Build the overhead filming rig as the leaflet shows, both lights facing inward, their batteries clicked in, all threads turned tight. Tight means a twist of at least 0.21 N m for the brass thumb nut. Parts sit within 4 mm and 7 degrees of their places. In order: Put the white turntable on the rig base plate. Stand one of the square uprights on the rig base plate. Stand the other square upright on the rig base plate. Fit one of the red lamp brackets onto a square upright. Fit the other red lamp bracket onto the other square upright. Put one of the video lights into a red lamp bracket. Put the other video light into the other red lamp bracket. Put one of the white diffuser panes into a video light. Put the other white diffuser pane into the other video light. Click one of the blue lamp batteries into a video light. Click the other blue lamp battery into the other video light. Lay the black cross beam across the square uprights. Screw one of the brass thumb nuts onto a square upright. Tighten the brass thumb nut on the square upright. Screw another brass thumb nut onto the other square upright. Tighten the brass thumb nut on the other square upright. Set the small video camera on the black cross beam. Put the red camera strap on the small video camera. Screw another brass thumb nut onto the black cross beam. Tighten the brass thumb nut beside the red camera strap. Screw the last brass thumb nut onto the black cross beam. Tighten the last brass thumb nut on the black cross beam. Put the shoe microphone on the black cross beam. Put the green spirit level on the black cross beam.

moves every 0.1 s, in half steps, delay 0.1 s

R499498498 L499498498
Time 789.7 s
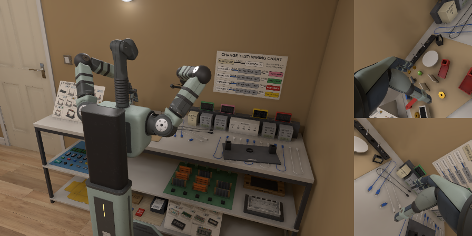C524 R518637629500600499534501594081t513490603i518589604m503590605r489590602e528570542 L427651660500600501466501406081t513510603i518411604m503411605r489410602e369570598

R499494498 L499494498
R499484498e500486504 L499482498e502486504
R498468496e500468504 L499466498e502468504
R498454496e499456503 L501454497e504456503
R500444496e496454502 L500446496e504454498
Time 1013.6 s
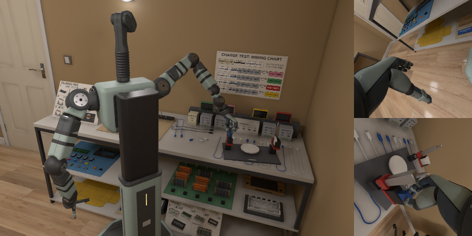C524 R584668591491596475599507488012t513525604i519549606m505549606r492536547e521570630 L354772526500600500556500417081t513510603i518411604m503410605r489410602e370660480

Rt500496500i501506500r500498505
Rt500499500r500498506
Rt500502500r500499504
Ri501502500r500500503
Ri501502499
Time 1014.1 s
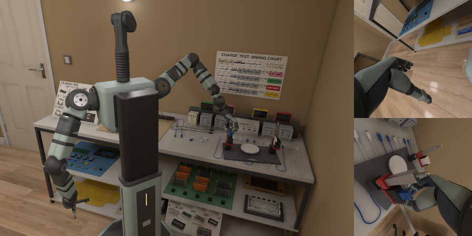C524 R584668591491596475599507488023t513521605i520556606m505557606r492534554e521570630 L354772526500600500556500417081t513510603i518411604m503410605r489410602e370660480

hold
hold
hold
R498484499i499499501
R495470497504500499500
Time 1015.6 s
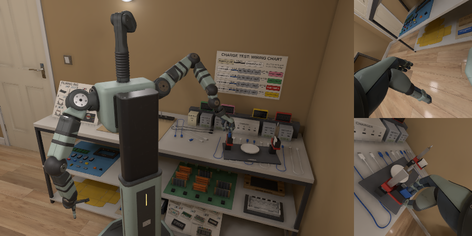C524 R579665591501600504599500488021t513522605i520556606m505556605r492534555e523570629 L354772526500600500556500417081t513510603i518411604m503410605r489410602e370660480

R498520501m500501500
R498518501i501501500
R496522499i501502500
R496526499i501503500
R498526501m500503502
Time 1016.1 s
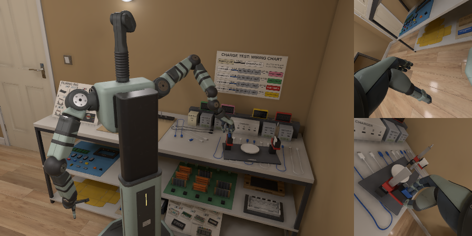C524 R579668591502600504599499488020t513522605i520554605m505555604r492534555e524572629 L354772526500600501556500417081t513510603i518411604m503410605r489410602e370660480

R501516502i500503501
hold
Ri500505502m500504502
hold
Ri501505501m501504502
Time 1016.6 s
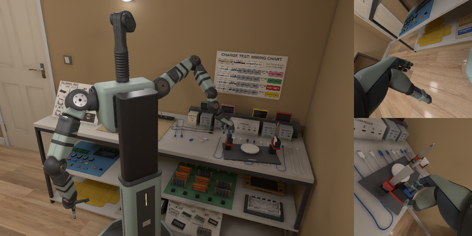C524 R579669591502600504599499487021t513522605i520555605m505556605r492534555e525573629 L354772526500600501556500417081t513510603i518411604m503410605r489410602e370660480

Ri501505501m501504502
hold
Ri500506502m500505502
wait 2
R500496500t500498500i500508501m501507502
R498476499501498502500i500508501
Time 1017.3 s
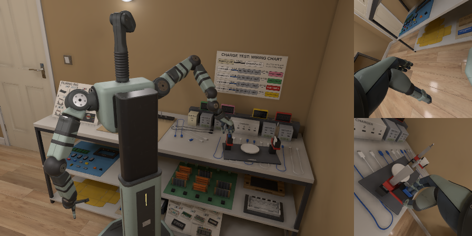C524 R578669591502600504599499487022t513522605i520557606m505557605r492534555e524573629 L354772526500600501556500417081t513510603i518411604m503410605r489410602e370660480

R495452497500490500500i500504500
R483438498500480500500i500497499m500498499
R472438512499466498500i500496499m499496498
R466452534499452498500e489480497
R461476563500440500500i500498500e492492502
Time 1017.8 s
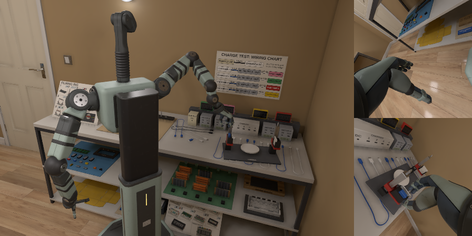C524 R575657593501600504600499506027t513520605i520560605m505560605r492534555e521568629 L354772526500600500556500417081t513510603i518411604m503410605r489410602e370660480

R459498586500434500500i500499500m500499500
R457516601500432500500
R453526606500434500500
R444530607500434500500
R437532604500436500500
